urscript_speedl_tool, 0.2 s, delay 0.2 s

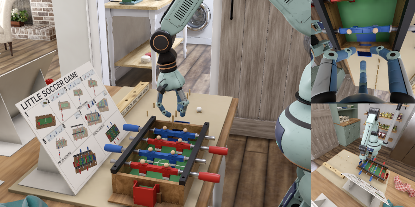R 63 525 1179, 18 98 -2, -61 13 78, 40, tips 0 -28 147, 24 14 147, -24 14 147. Base. Camera 661, -1 39 92, 100 2 0

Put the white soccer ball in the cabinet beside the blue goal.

speedl(in_tool([-0.177, 0.176, 0.043, -0.01, 0.16, 0.84]), a=5)
rq_move(183)
set_thumb([0.000, 0.000, 0.000])
set_index([0.000, 0.000, 0.000])
set_middle([0.000, 0.000, 0.000])
set_base([0.000, 0.000, 0.00])
